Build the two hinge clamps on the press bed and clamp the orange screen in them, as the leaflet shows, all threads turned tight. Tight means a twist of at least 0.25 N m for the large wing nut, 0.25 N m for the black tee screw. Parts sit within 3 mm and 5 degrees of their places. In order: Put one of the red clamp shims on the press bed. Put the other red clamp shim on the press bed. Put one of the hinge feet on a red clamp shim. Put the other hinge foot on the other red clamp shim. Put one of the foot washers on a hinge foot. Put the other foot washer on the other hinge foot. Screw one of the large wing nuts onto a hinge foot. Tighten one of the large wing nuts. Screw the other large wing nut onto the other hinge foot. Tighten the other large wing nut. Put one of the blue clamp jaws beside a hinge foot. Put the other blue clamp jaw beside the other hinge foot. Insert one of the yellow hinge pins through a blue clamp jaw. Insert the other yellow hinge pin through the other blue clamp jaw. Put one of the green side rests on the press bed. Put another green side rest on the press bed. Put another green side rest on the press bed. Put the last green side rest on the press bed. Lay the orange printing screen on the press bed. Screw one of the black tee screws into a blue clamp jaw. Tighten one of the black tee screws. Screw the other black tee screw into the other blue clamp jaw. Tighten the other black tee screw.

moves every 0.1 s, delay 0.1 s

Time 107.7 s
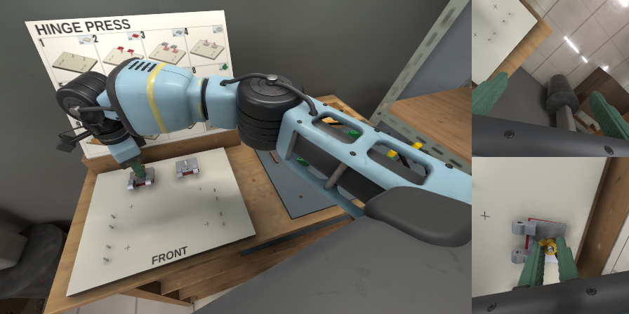C548 R436597321500600499436501577017e512540309 L401547258500600500436500424110e368518193 E475548

hold
hold
R500501500500501500510
R500501500500501500508
hold
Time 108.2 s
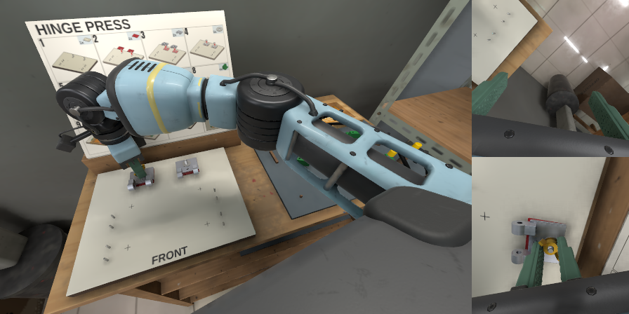C548 R436597321500600499436501577026e512540309 L401547258500600500436500424110e368518193 E475548

hold
hold
hold
R500485500
R501472500
R509476502500503500500
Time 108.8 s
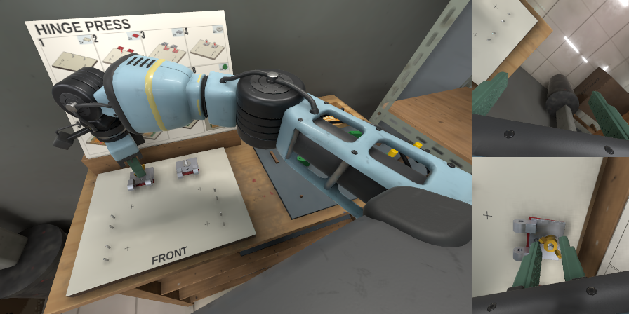C548 R436593321500600500437501577025e512539309 L401547258500600500436500424110e368518193 E475548

R520489505500507499500
R535492512500512499500
R548490515500516500500
R557491517500519500500
R561494517499521500500
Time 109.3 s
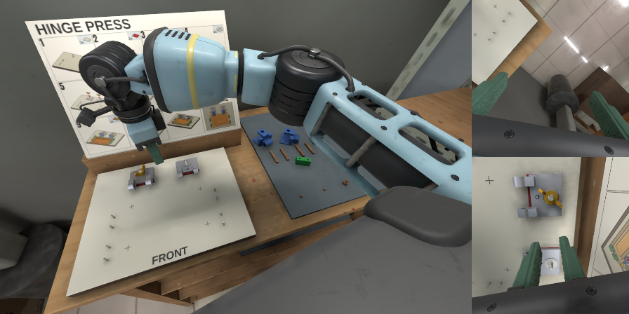C548 R453586326501600500453500588025e526534317 L401547258500600500436500424110e369518193 E475548

R562497518499521500500
R562500518500521500500
R563501518500521499500
R562501518499521499500e558500502
R562501518499521500500e559499497
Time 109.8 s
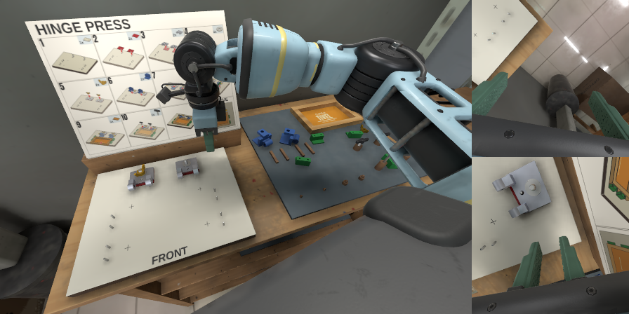C548 R486585335501600500490500600025e559534326 L401547258500600500436500424110e368518193 E475548

R562502518500522500503
R563502518500522499500
R563502518499521499500
R562501518499520500500
R562501518500521500500
